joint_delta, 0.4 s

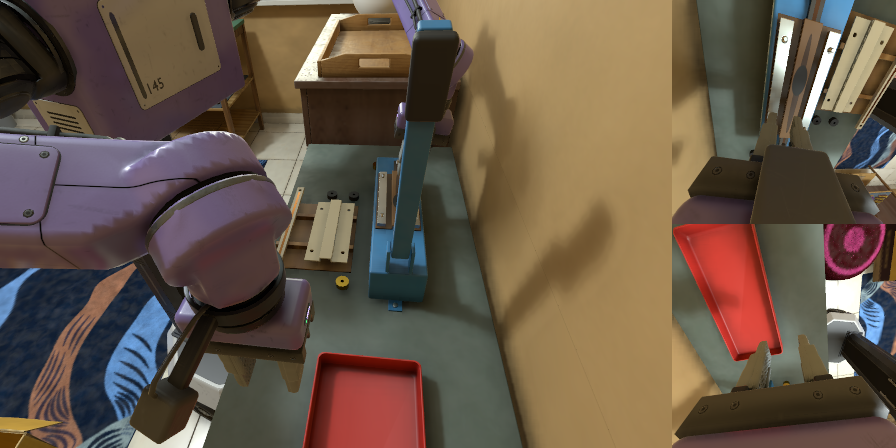R joints 123 64 48 105 -52 -90 -45, 487 -338 185, 0 0 -100, -96 -28 0, 40. L joints 111 29 50 91 -39 -78 -4, 506 143 129, -14 -4 -99, -95 -29 15, 22. Torso joints 772. Base. Camera 624 -451 524, -32 67 -67, 91 40 -4

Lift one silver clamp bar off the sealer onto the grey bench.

R500500500500501500500500 L440425512394529501473500 B500500500
